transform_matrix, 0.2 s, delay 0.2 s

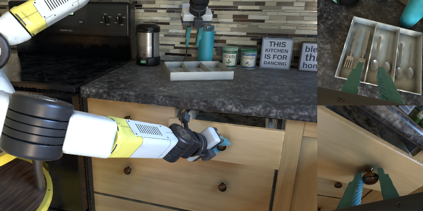R 739 355 43, 37 85 -38, 71 1 71, 31. L 562 720 309, -20 46 -87, 92 39 0, 30. Camera 811 -546 484, -28 90 -33, 95 30 1
right matrix: -0.602 0.709 0.367 0.739 0.526 0.007 0.850 0.355 0.600 0.705 -0.377 0.043; gripper: 0.031
left matrix: -0.341 0.920 -0.195 0.562 0.796 0.393 0.460 0.720 0.499 0.001 -0.866 0.309; gripper: 0.030

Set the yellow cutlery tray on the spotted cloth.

right matrix: -0.605 0.709 0.363 0.735 0.522 0.008 0.853 0.444 0.602 0.705 -0.375 0.043; gripper: 0.000
left matrix: -0.341 0.919 -0.196 0.563 0.797 0.394 0.459 0.720 0.499 0.000 -0.867 0.309
